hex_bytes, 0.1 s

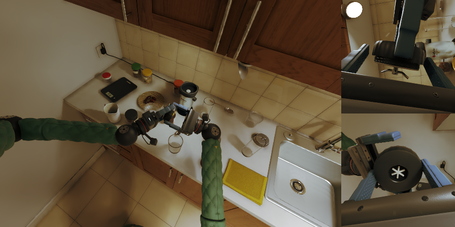R 31 557 422, -91 -28 30, 36 -23 90, 87. L 21 554 428, 81 -4 59, -18 93 31, 108. Base. Camera 832, 4 80 60, 100 -5 0

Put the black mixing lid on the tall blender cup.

8008008008008008004C9800800800800800800037800800800
